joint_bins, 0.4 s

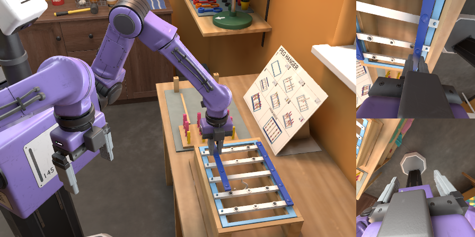R joints 150 36 74 107 100 120 -154, 346 -97 424, 0 0 -100, 0 -100 0, 94. L joints 156 -1 -17 119 23 -45 -64, 428 347 159, 0 1 -100, -78 -63 -1, 17. Torso joints 697. Base. Camera 752 -411 910, -42 68 -60, 86 51 -2

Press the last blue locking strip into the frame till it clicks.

128 128 128 128 128 128 128 255 121 117 146 125 133 134 142 20 128 128 128 128
